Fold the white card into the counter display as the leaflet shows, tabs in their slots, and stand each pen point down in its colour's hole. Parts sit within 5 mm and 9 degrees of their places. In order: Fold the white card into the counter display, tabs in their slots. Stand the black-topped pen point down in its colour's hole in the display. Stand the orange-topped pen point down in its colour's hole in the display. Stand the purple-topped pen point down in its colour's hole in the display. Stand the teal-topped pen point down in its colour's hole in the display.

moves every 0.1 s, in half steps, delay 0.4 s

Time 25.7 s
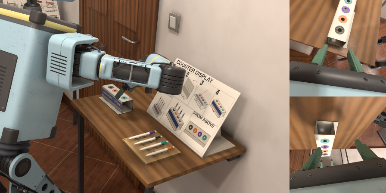C526 R494683625451582529449500414083e535622538 L462688680544574450424501435061e368659681

R602518397497428505500 L469440495497476497500
R608524403499430504500 L485468498497486499500
R606526410499432504500 L495488497
R584542428497446505500
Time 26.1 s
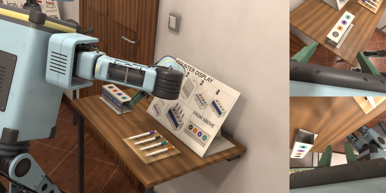C526 R506680599441580502497500400033e532620524 L450666678559572463446501416110e351659685

R553560454497466503500e508508527
R526564477498482501500 L501502502
R512552492499492498500
R501534497
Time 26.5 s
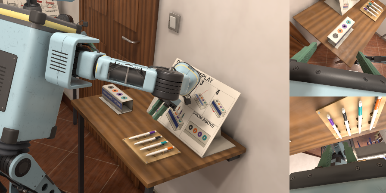C526 R526684581443579476540501408033e532620525 L447660678563571468454501411110e345657687

hold
hold
hold
hold
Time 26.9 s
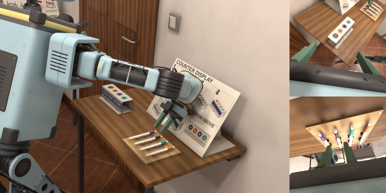C526 R534697575447578466555501416033e533623529 L447660678563571468454501411110e345657687

hold
R497500499
R497500497
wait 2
R500500500
